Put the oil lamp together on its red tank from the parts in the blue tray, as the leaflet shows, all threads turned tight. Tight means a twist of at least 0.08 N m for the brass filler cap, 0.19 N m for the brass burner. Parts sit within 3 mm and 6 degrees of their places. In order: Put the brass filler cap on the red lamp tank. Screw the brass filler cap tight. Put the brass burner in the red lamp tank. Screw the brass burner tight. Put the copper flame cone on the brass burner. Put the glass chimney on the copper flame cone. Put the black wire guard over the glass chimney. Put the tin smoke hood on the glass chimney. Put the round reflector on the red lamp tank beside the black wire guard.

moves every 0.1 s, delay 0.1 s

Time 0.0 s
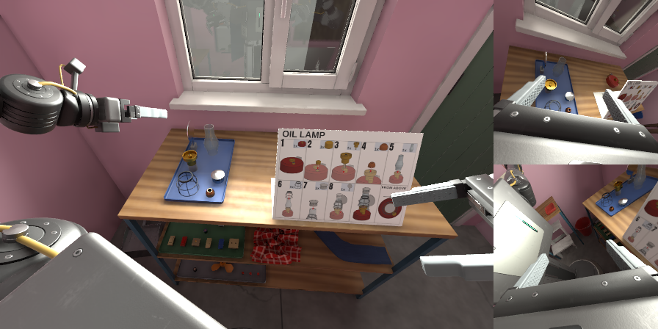C544 R555561283417553516533524591110e650562235 L439565365548548573588474459110e357529275

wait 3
Re500499499 Le499498501
R500501500
Re500497497 L500501500e499494501
Re500496496 Le499493502
Re500494496 Le499492502
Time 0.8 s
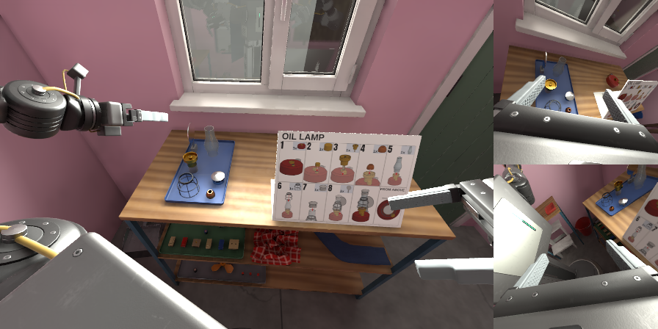C544 R555564283417553516533524591110e650565234 L438568366548548573588474459110e356531275

Re500495496 Le499492502
Re500495496 Le499491502
Re500494495 Le498490503
Re500493494 Le498489503
Re499492494 Le499488503
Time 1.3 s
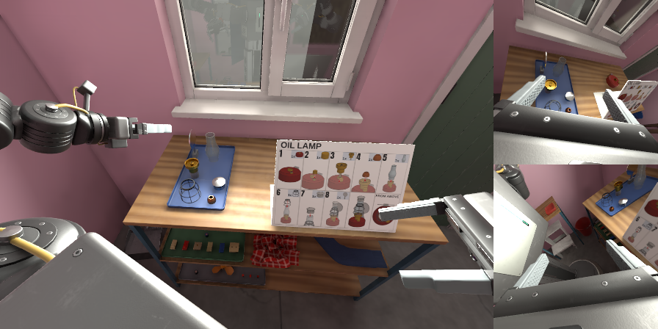C544 R555573283416552516533524591110e650570232 L438577366548548573588474459110e356535277

Re499493494 Le499488504
Re499492494 Le499488504
Re499492494 Le499488504
Re499492494 Le499488504
Re498492494 Le499488505
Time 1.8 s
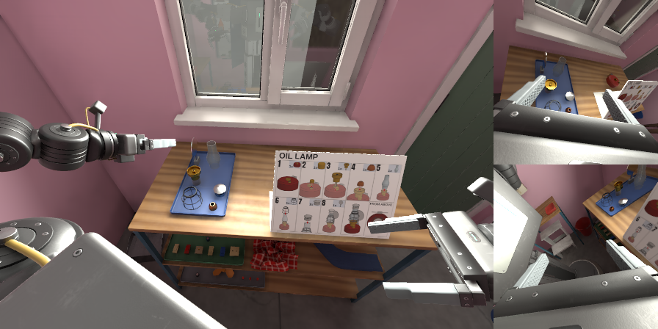C544 R555584283416552516533524591110e649577229 L438588366548548573588474459110e355539278

Re498491494 Le500487506
Re498491494 Le500486506
Re498491494 Le500487506
Re498491494 Le500487506
Re498491494 Le501487507
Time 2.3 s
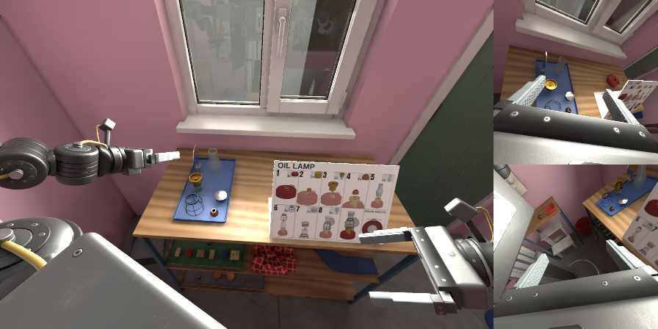C544 R555596283416552516533524591110e648584225 L438600366548548573588474459110e355544282

Re497491495 L500500499e501488507
Re497490494 Le501487508
Re497489494 Le502486510
Re497491495 Le502488509
R500499499e498493496 Le501491507
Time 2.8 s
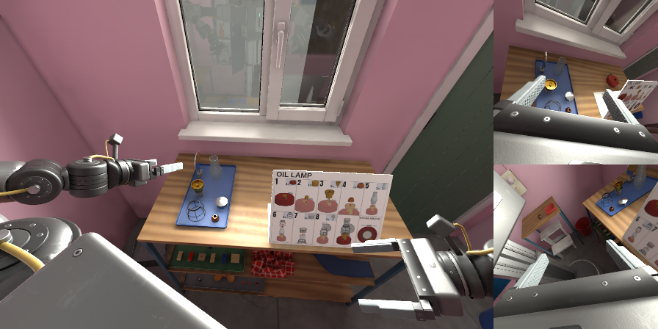C544 R555606283417553516533524591110e647590223 L438610365548548573588474459110e355548286

Re498495497 L500499500e501493505
Le502494505
hold
Re500497499 Le500498502
hold
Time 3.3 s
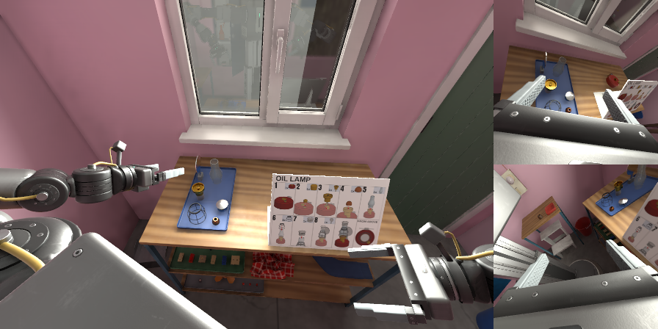C544 R555611282417553516533524591110e646592222 L438615365548548573588475459110e356549289

hold
hold
hold
B500500497
B500500487
B500500472
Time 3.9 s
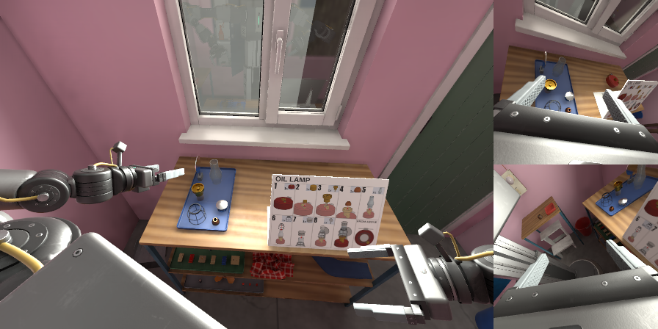C544 R555611282417553516533524591110e646592222 L438615365548548573588474459110e356549288

L502499500 B500500457
L503499500 B500500444
R502500499 L503499500 B500500435
B500500428
L501499500 B500500426
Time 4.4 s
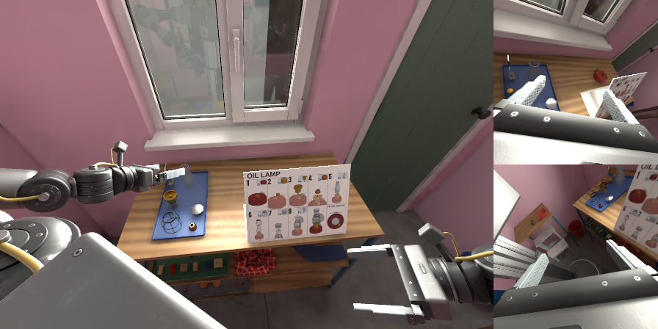C544 R555611282417553516533524591110e646592225 L439615365548548573588474459110e354549285

B500500427
B500500433
B500500441
B500500452
B500500465
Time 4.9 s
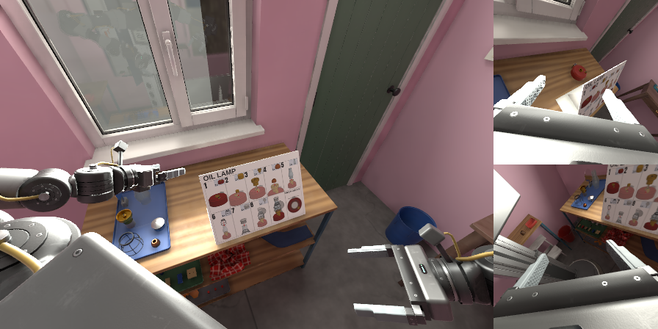C544 R555611282417553516533524591110e646592221 L439615366548548573588475459110e356549289

L498500499 B500500482
R499500501 B503500494
L497500499 B513500501
L499501501 B526500501
R502501504 B539500501
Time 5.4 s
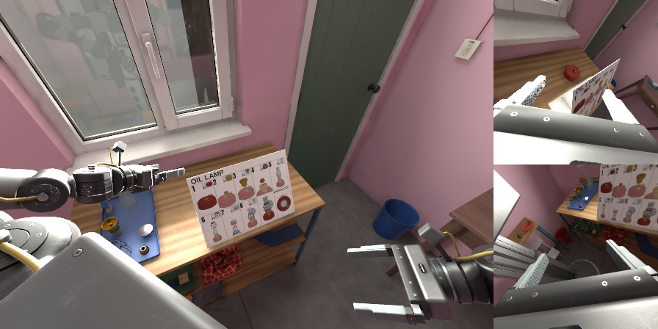C544 R556611283417553517533523591110e647592223 L439615366548548573587474459110e357549291

B550500500
B558500501
B563500501
B564500501
B561500500
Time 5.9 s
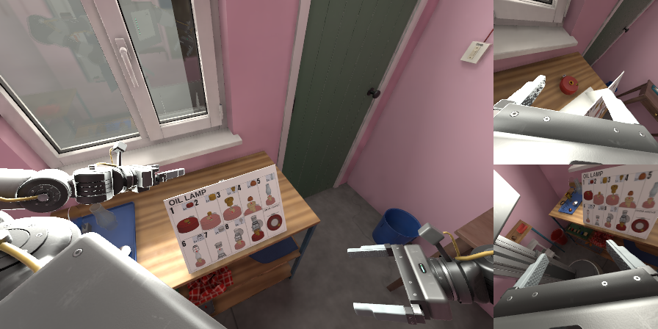C544 R555611283417553516533524591110e646592221 L439615365548548573588474459110e356549289

B555500500
B547500500
B536500500
B523500500
B509500502
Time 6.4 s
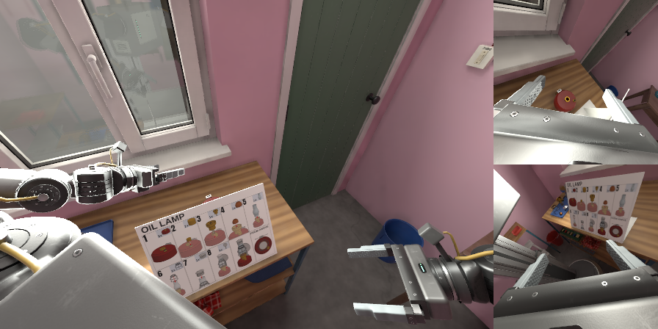C544 R555611282416552516533524591110e644592219 L438616365548549573588475459110e355549286

B501500511
B499500527
R498499499 L497499498 B499500545
B500500558
B500500565
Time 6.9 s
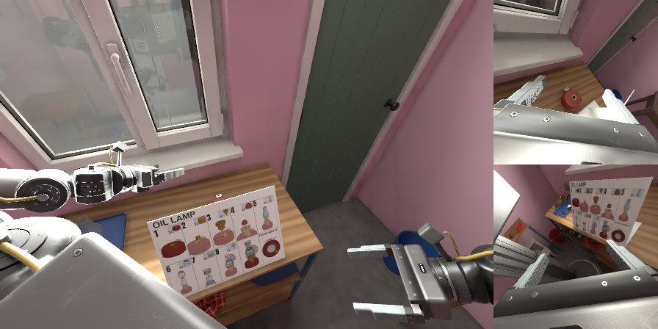C544 R555611283417553517533524591110e646592219 L438615366548548573588475459110e358549292

L499500500 B500500566
L499499498 B500500562
B500500552
B500500537
L502500501 B500500518
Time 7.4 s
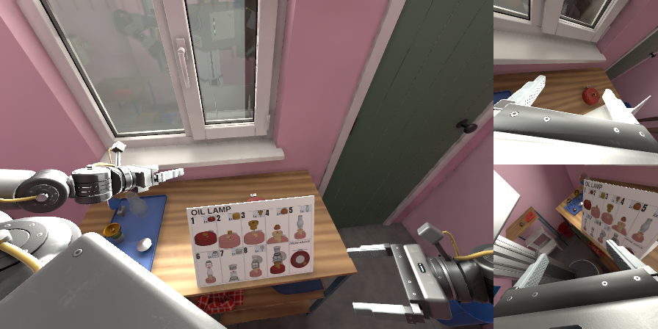C544 R555611283417553516533524591110e646592220 L438615365548548573588474459110e357549290

L503500501
R502500499 L503500501
L502499500
hold
hold
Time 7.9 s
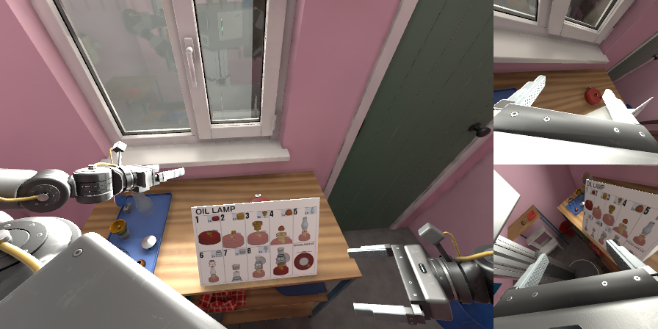C544 R555611282417553516533524591110e646592222 L439615365548548573588475459110e356549289

hold
hold
hold
hold
R500500500
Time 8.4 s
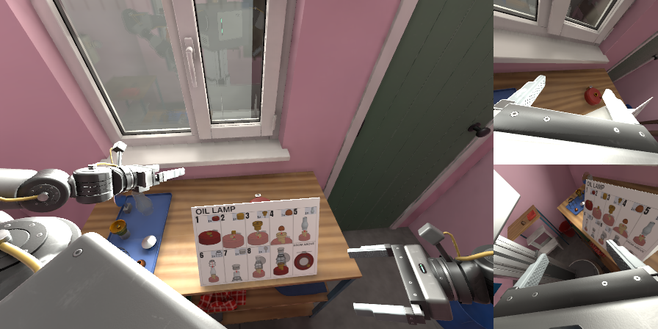C544 R555611282417553516533524591110e646592221 L439615365548548573588474459110e356549289

L498501500500500501460
L494504500499502503460
L486508500498504506460
L474515499497508511460
L463521499496511516461
L455526499495514518500
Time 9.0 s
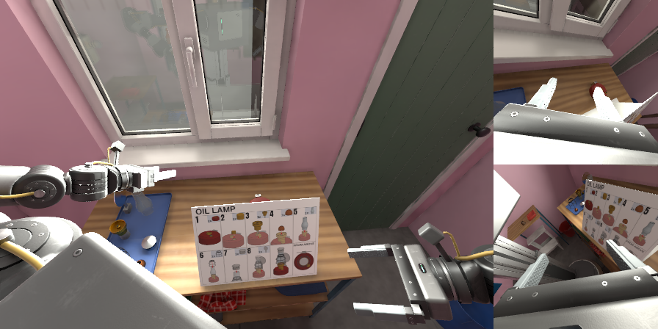C544 R555611283417553516533524591110e646592221 L433619365548554569587481454070e355547286

L452528499495516519500
R500500500 L450529499494517519500
L451529499494518519500
L450529499493519518500e503499512
L450528498493520517500e504503516
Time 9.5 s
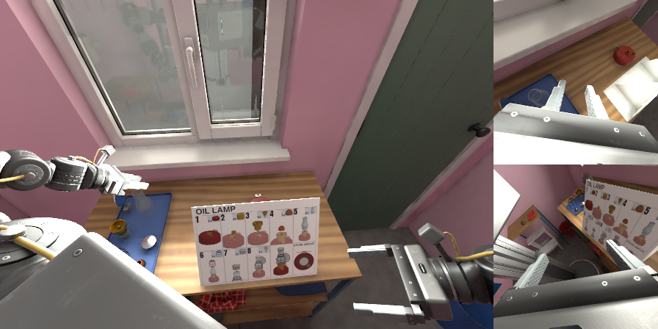C544 R555611282417553516533524591110e646592221 L408633365543575550573503432038e356541286

L450527498493520516500
L449528498493521515500
L449529498492521514500
L451528499492521513500
L454527499492520511500
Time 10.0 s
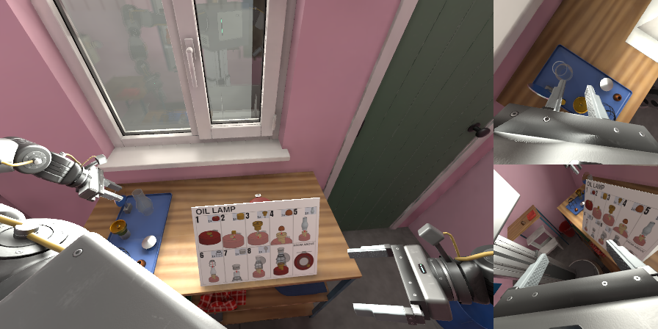C544 R555611282417553516533524591110e646592221 L382648364534591524541509409038e359544297

L459528498492519509500
L468531498494515507500
L477535499495511505500
L486538500497506503500
L493541500499503502500
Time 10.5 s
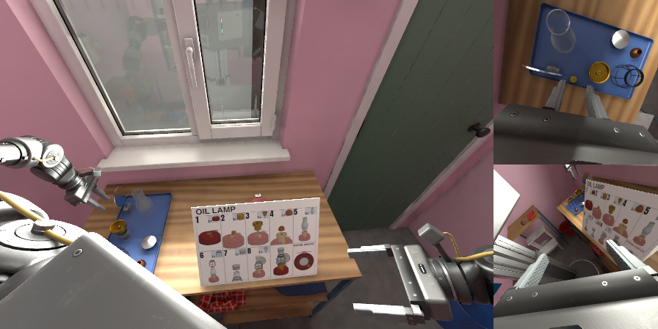C544 R555611282417553516533524591110e646592221 L363663363526596504511501401038e366557312

L498541500
L500539500
L500534500500500501500
L500528500
L500519500
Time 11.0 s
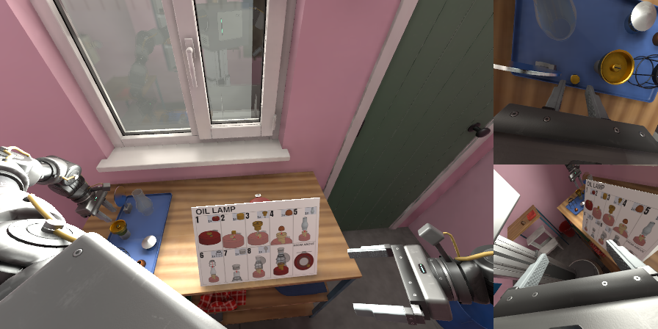C544 R555611282417553516533524591110e646592221 L361683363525597502508500400038e373573319

L500511500
L500504500
L500501500
hold
L500500500
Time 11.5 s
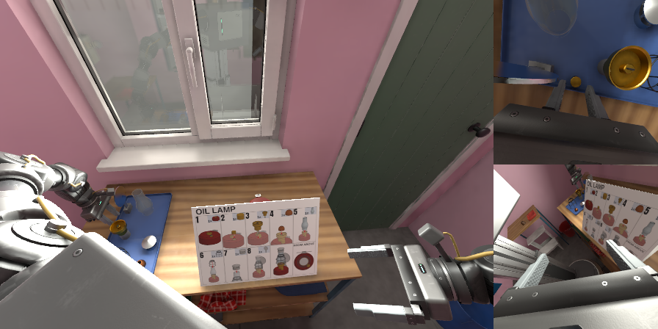C544 R555611282417553516533524591110e646592221 L361689363524597502508500400038e375579320

hold
hold
L501506500
L503513500
L505516500
L504515500
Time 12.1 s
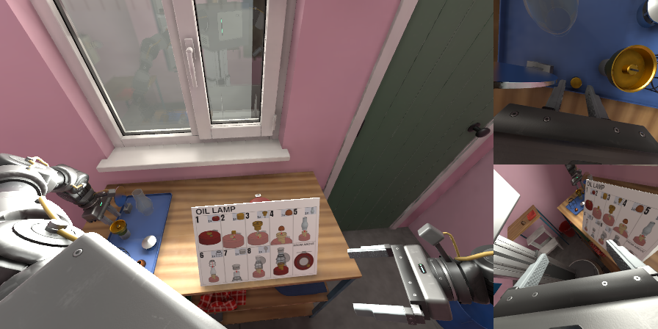C544 R555611282417553516533524591110e646592222 L362691363524597502508500400038e377581321

L502510500
hold
hold
L500499500500500500462
hold
